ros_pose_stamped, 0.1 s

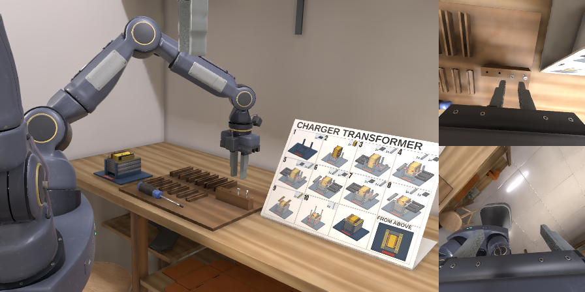R 346 -280 481, 0 0 -100, 0 -100 0, 110. L 568 268 110, 0 0 -100, 59 -81 0, 24. Base. Camera 260 -889 493, 20 95 -25, 98 -20 3
right_pose: {position: {x: 0.3464, y: -0.2796, z: 0.4814}, orientation: {x: -1.000, y: 0.000, z: 0.001, w: 0.000}}
right_gripper: {position: 0.1100}
left_pose: {position: {x: 0.5684, y: 0.2676, z: 0.1096}, orientation: {x: 0.951, y: 0.309, z: -0.001, w: 0.001}}
left_gripper: {position: 0.0240}
base: {forward: 0.0000, left: 0.0000, turn_left: 0.000}

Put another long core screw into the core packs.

right_pose: {position: {x: 0.3464, y: -0.2797, z: 0.4814}, orientation: {x: -1.000, y: 0.000, z: 0.000, w: 0.000}}
left_pose: {position: {x: 0.5683, y: 0.2674, z: 0.0989}, orientation: {x: 0.951, y: 0.309, z: 0.000, w: 0.001}}
